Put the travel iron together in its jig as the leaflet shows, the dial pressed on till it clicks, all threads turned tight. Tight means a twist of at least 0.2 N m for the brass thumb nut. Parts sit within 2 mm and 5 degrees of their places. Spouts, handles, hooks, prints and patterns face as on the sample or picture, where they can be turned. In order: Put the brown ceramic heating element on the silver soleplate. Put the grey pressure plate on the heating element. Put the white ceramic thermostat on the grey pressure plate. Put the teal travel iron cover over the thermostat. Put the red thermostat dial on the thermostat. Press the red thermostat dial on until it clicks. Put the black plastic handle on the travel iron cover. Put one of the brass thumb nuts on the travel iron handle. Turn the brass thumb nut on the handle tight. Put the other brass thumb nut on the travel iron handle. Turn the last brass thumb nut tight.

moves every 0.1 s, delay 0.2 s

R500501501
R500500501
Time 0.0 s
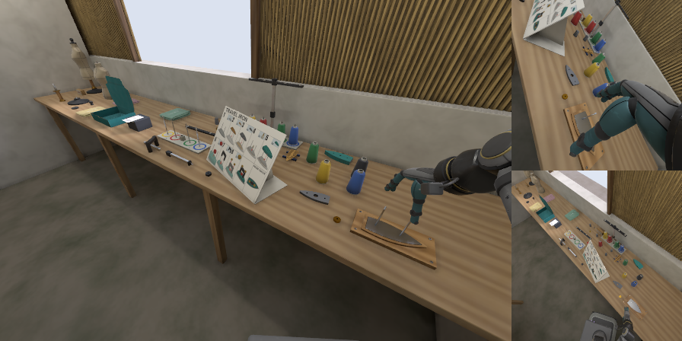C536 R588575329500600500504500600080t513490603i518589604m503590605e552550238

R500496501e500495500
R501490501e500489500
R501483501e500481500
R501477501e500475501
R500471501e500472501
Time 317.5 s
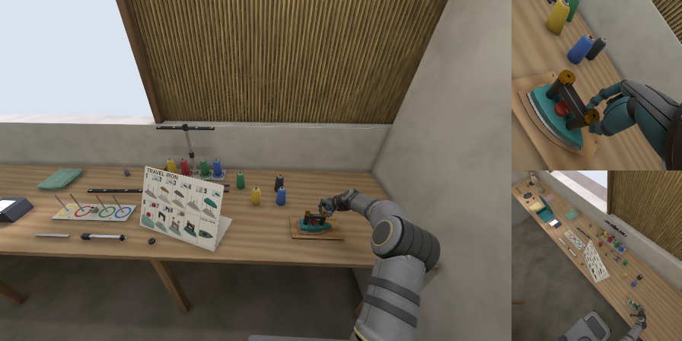C536 R581669398500600501477499597005t501525604i522550605m506537559e575586305

Rt501496500i501505500
Rt502495501i502506501
Rt504494501i499506501
Rt507495500i495505500
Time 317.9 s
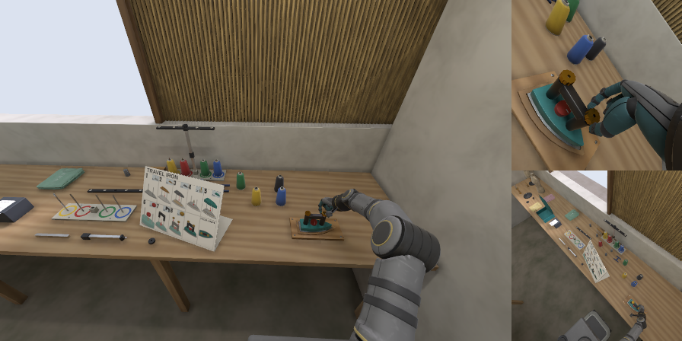C536 R581669398500600501477499597009t501524604i522553605m506537559e575586305

Rt509496500i492503500
Rt508497500i492502500
Rt500501500i500501500m500500501
Rt502501500i498501500m499500503
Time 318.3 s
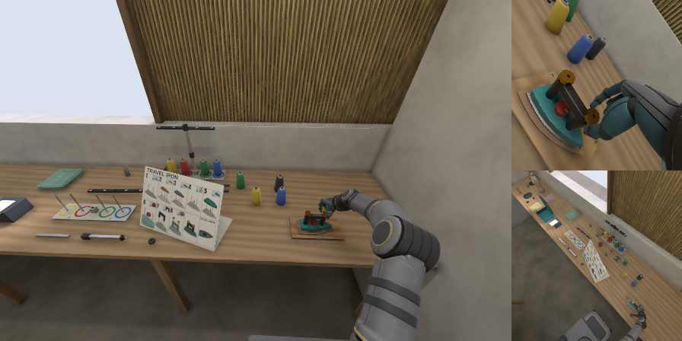C536 R581669398500600501478499597017t509518604i517559605m506537559e575586305

Ri498501500
R500502500500501500500t503498500i497504500
R500502500500507500500
R501501500500513500500
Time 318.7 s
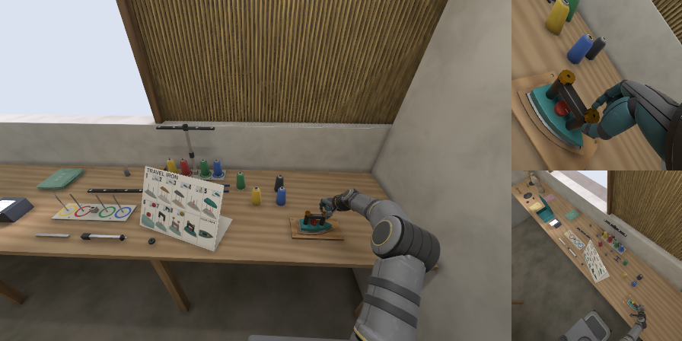C536 R581669398500600501478499597017t512518604i514560605m505537562e575586305

R501501500500519500500
R502500500500520500500t500499500
R501500500500516500500
R501500500
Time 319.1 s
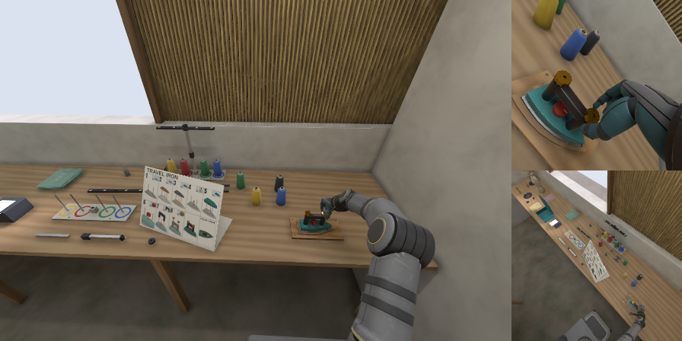C536 R582669398500600500491500600021t513516604i513563605m505537562e572584306

hold
hold
hold
hold
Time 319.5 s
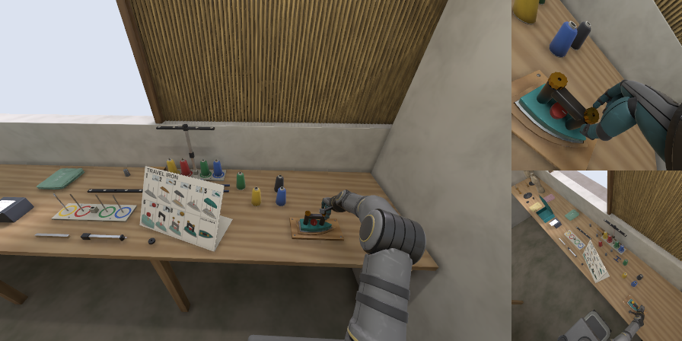C536 R582669398500600500502500600021t513516604i513563605m505537562e568582307

Rt500505500i500495500
hold
Ri500495500
Rt500504500i500495500
Rt500503500i500495500
Rt500504500i500494500
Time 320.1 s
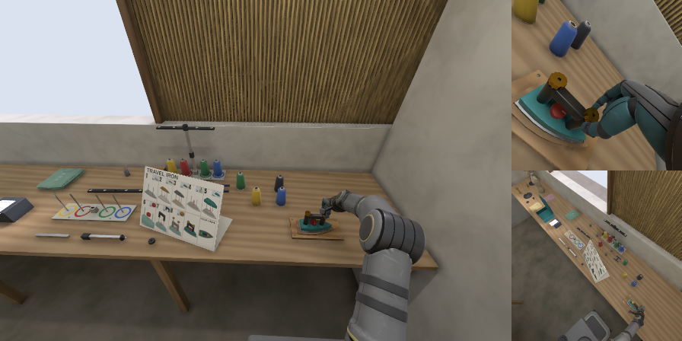C536 R582669398500600500502500600015t513520604i513559606m505537562e568581307

Rt500502500i500497499
Rt501507498i501492497m500499499
Rt501512497i502487496m500500497
Rt501513496i502487496
Rt501513496i502486496m500500497
Rm500500497
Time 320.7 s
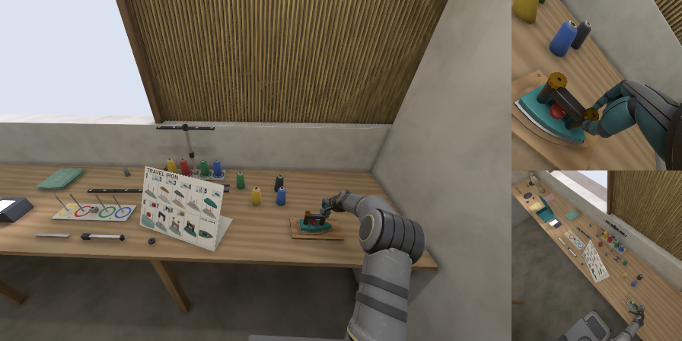C536 R582669398500600500502500600011t513522604i513555605m505537561e568582307

hold
Rm500500497
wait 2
Rt503525490i504475489m500501498
R500501499t505540478i507461476
R500501498t507546469i510456466
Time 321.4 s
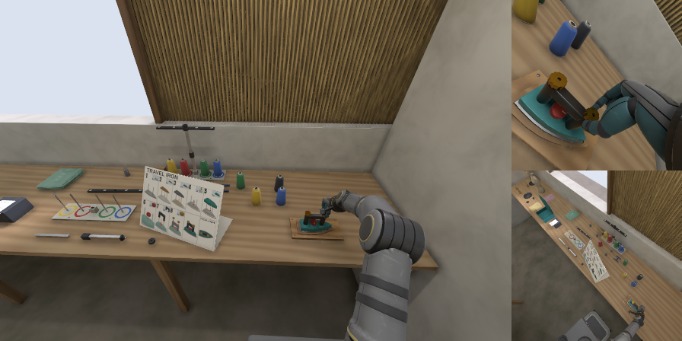C536 R582669398500600500502500600010t513523604i513555605m505537555e568582307

Ri511456466
R500501498t508546469i511455465m500500499
R500500498i511454464
Rt507543471
hold
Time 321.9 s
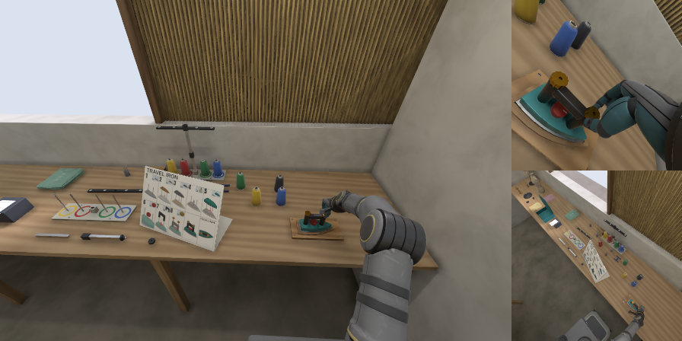C536 R582669397500600501502499600008t513527603i513557605m505538554e568581306

Rt507541471i512451463
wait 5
R500499500
hold
hold
R500500500500504500500
R500500500500507500500
R500500499500510500500
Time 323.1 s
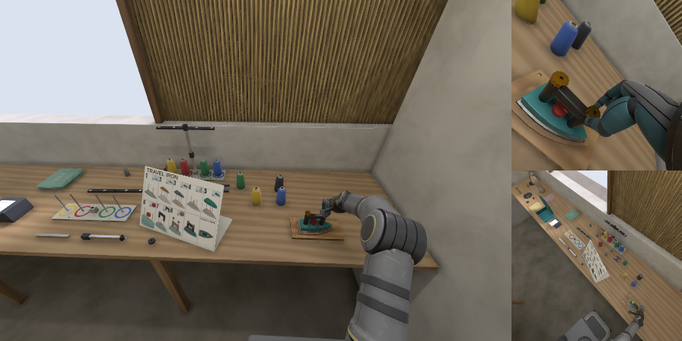C536 R582669397500600501502499600007t512528603i512559605m505538553e568581306

R500499499500511500500
R500499500500511500500
R500499500500511500500
R500500500500511500500
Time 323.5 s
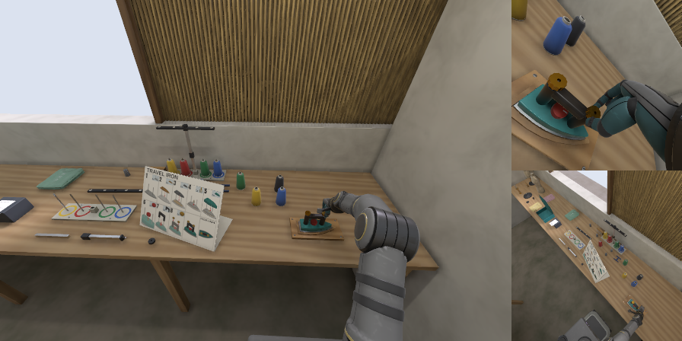C536 R582669397500600501511499599007t511529603i513559605m505538553e565580307

R500499500500511500500
R500500500500512500500
R501499500500512500500
R501500499500512499500
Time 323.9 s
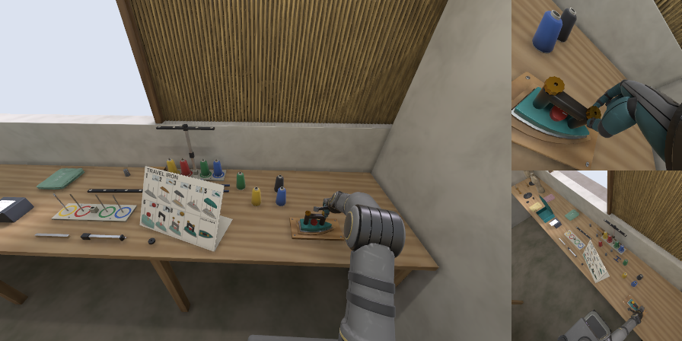C536 R581669397500600501522499597007t508529602i513559604m505538553e560579308

R501499499500512499500
R500499499500511499500
R501499500500511500500t515540472
hold
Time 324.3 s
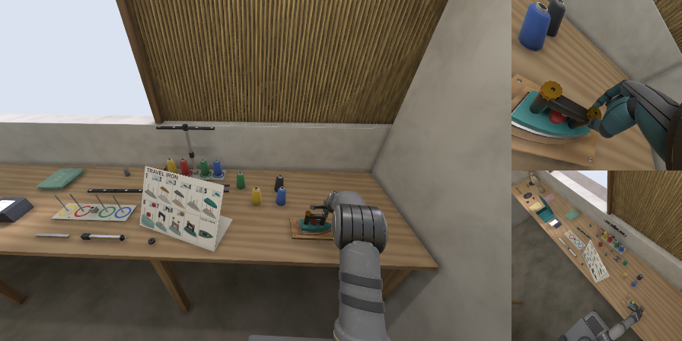C536 R581669397500600501534499594006t506529602i514558604m505538553e553579310

R501499499500505500500
hold
R501499499t517540471i511451464
hold
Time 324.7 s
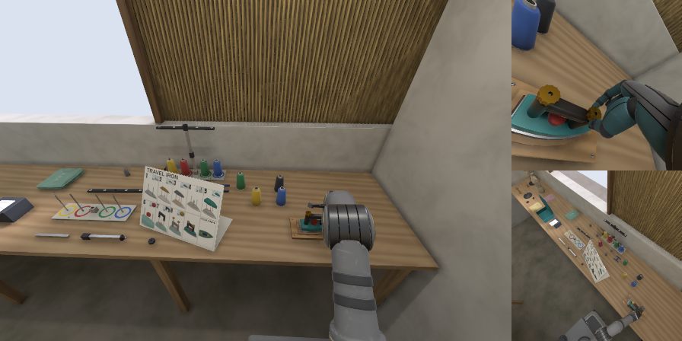C536 R581669397500600501542499591006t505529602i514558604m505538553e548580311

hold
R500499499499504500500
R500499499499507500500
R500499499499510500500t517541470
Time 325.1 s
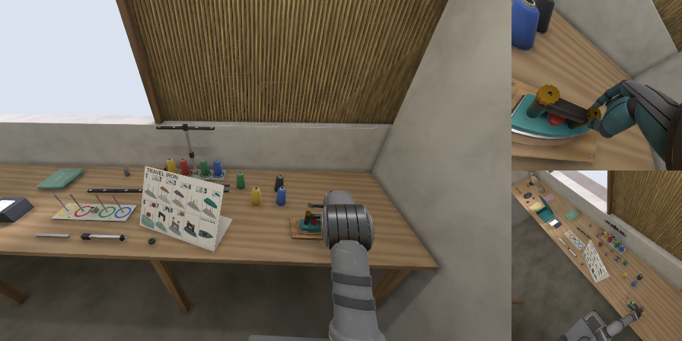C536 R582669397501600501542499591007t507529602i514558604m505538553e548580311

R500499499500511500500
R500499499500511500500
R500499500500511500500
R500499500500508500500i512451465
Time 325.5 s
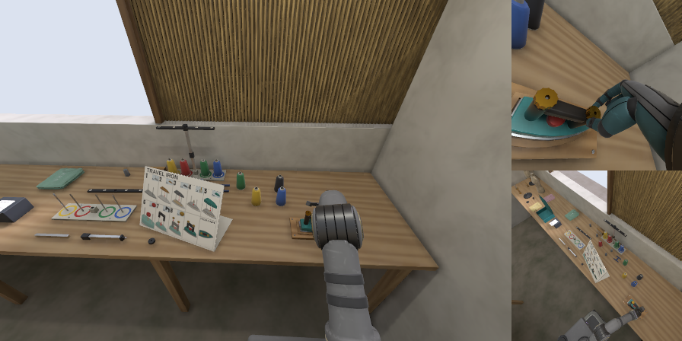C536 R582669397500600500550499587007t510528603i514559604m505538553e544581312

hold
hold
hold
hold
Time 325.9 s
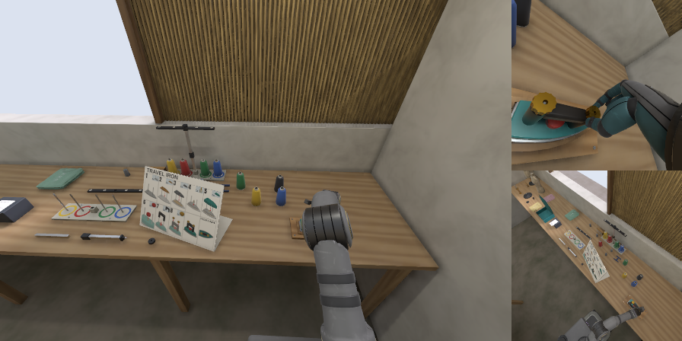C536 R581669397500600500556499583007t511528603i513559604m505538553e540583313

hold
R500500500500504500500
R500500500500507500500
R500500500500509500500
R499499500500510500500
R500499500500510500500
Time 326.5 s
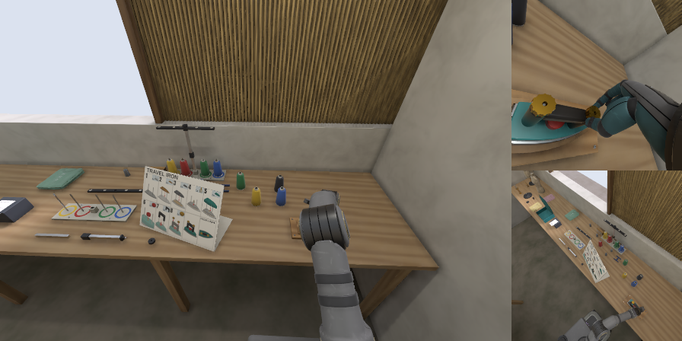C536 R581669397500600501559499580007t511528603i513558604m505538553e538583313

R500499500500510500500
R500500499500508500500
hold
hold
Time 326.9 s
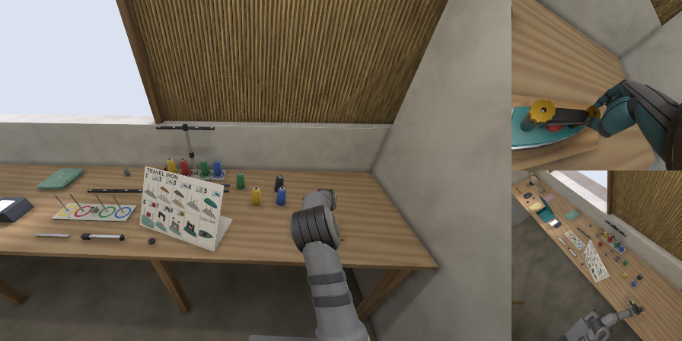C536 R581669397500600500567500574007t511528603i513559604m505538553e534586314

hold
hold
R500499500500504500500e491505501
R500499500500507500500
R500499500500507500500
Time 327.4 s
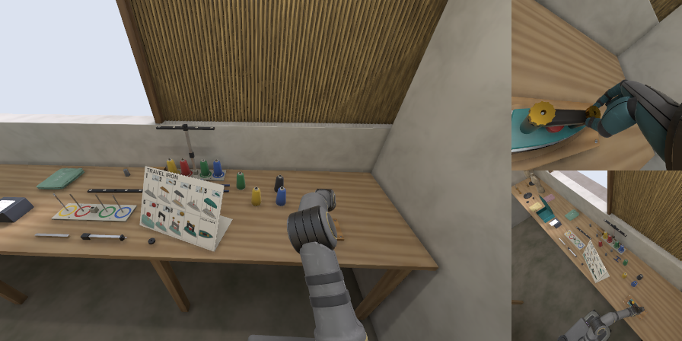C536 R581669397500600501569499573007t511528603i513559604m505538553e533587314

Rt514542469i513452466
hold
hold
hold
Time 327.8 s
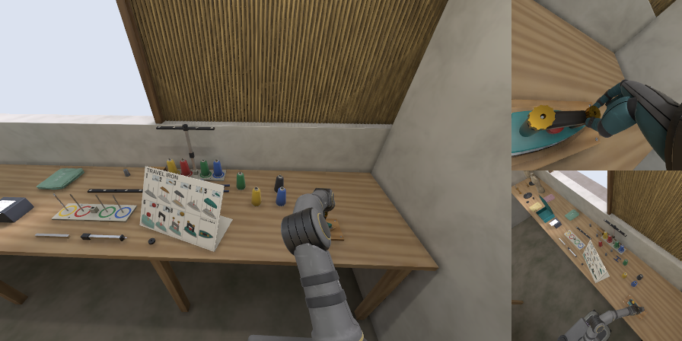C536 R578668396500600501572499569007t511528603i513559604m505538553e527588313

Rt509523490i505470489
Rt499500500i500499500
Rt500499500i500501500
Rt501500499i500503499
Rt501499499
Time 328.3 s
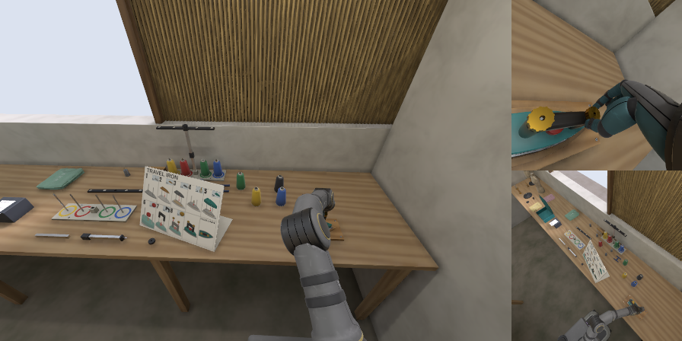C536 R578668396500600501572499569010t510526604i513559605m505538553e527588313

Rt501499499i500502500
Rt501487501i500509501m500499503
Rt502482501i500517501m500500505
Rt502480501i500519500m500500505
Rt501482501i500515500m500500505
